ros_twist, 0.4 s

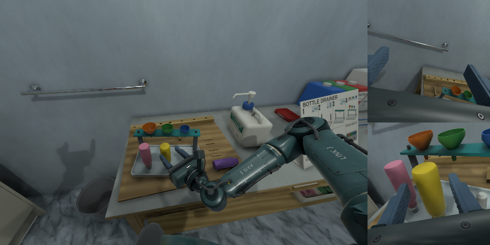R 442 -36 134, 89 45 -10, 45 -89 -3, 57. L 322 315 525, 98 -11 -17, -10 -99 7, 110. Base. Head -12 36. Camera 115 -18 515, 79 -17 -59, -21 -98 0

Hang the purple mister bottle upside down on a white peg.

right_twist: {linear: {x: -0.012, y: -0.082, z: 0.065}, angular: {x: 0.09, y: 0.05, z: 0.62}}
right_gripper: {position: 0.057}
left_twist: {linear: {x: 0.000, y: 0.000, z: 0.000}, angular: {x: 0.00, y: 0.00, z: 0.00}}
left_gripper: {position: 0.110}
cmd_vel: {linear: {x: 0.000, y: 0.000}, angular: {z: 0.000}}
head: {pan: 0.00, tilt: 0.00}
